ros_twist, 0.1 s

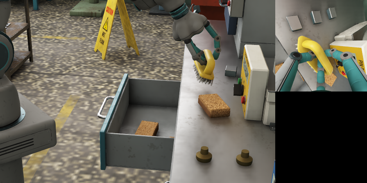R 756 -49 925, 46 -32 -83, -16 -95 28, 15, tips 0 -16 177, 17 10 179, -14 7 176. Camera -320 -1046 1444, 56 72 -41, 79 -61 1

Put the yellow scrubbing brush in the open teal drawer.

twist: {linear: {x: -0.049, y: 0.069, z: 0.034}, angular: {x: 0.00, y: 0.00, z: 0.08}}
gripper: {position: 0.000}
thumb: {thumb_x: 0.000, thumb_y: 0.000, thumb_z: 0.000}
index: {index_x: -0.016, index_y: -0.002, index_z: -0.005}
middle: {middle_x: 0.000, middle_y: 0.000, middle_z: 0.000}
